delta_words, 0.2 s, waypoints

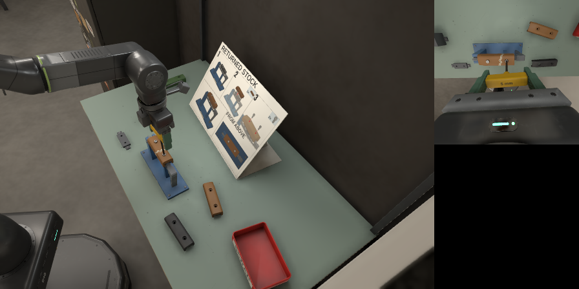R -148 636 538, 0 100 0, 60 0 -80, 75. Base. Camera 865, 2 78 63, 100 -2 0

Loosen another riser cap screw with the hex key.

R down 2 ccw 30 close 10 B500500500
